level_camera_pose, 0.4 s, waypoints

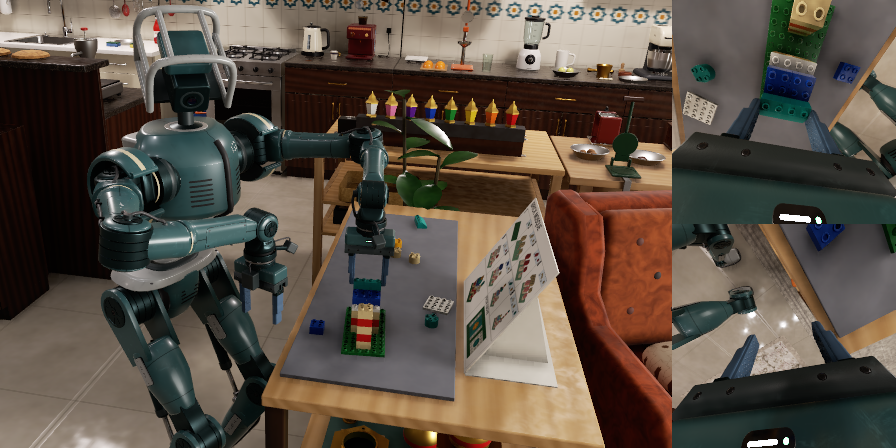R -140 725 1195, 1 100 0, 84 0 -54, 75. L 96 688 1293, 0 100 -1, -100 0 8, 62. Base. Camera 811, 1 39 92, 100 -3 0
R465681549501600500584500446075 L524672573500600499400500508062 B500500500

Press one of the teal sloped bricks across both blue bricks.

R465681549501600500585499447075 L524678573500600499400500509052
